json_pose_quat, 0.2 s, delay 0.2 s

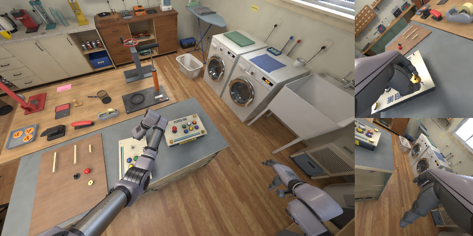R 399 -421 194, 0 0 -100, 100 0 0, 96, tips 15 -12 123, 26 105 124, 5 106 125, -16 106 122, -40 102 103. L 509 322 113, 0 0 -100, 54 -84 0, 18, tips 14 -28 124, 22 -62 126, 5 -60 125, -12 -43 56, -28 -40 51. Base. Head 11 57. Camera 229 14 855, 53 11 -84, 20 -98 0
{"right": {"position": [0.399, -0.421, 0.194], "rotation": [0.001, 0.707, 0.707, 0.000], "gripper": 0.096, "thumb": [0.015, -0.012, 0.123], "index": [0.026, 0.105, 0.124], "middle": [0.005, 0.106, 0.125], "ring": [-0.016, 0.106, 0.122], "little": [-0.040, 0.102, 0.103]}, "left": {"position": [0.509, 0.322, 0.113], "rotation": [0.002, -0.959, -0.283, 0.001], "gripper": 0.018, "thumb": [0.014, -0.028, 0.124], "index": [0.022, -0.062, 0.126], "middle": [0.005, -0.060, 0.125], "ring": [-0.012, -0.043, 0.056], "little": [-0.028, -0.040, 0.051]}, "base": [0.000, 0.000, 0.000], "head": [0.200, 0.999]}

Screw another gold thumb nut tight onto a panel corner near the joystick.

{"right": {"position": [0.398, -0.421, 0.194], "rotation": [0.000, 0.707, 0.707, 0.000]}, "left": {"position": [0.510, 0.321, 0.096], "rotation": [0.000, -0.957, -0.289, 0.000], "gripper": 0.003, "thumb": [0.016, -0.047, 0.118], "index": [0.021, -0.050, 0.122], "middle": [0.005, -0.053, 0.121], "ring": [-0.012, -0.044, 0.056], "little": [-0.027, -0.040, 0.051]}, "head": [0.197, 1.000]}
